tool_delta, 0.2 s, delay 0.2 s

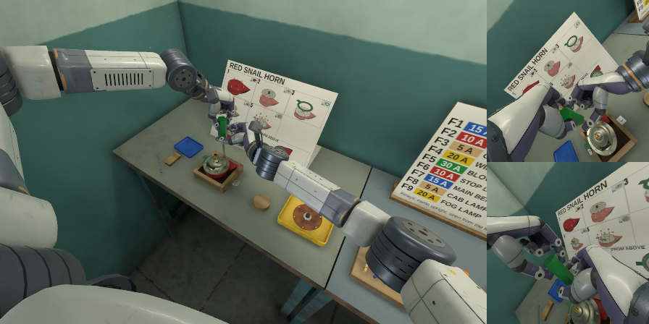R -63 481 555, -88 31 36, 38 0 93, 23, tips 15 21 124, 15 73 125, 7 43 74, -10 40 66, -22 39 60. L -63 439 556, -1 100 0, -73 -1 -68, 11, tips 16 -28 124, 16 -63 126, 6 -45 63, -10 -43 56, -22 -42 51. Base. Head 24 48. Camera 646, 0 74 67, 100 0 0

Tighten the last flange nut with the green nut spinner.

R500500500500500500501t500500500i500500500m500500500r500500500l500500500 L500501501501500570489t501488497i502514496m500500500r500500500l500500500 B500500500 E499500
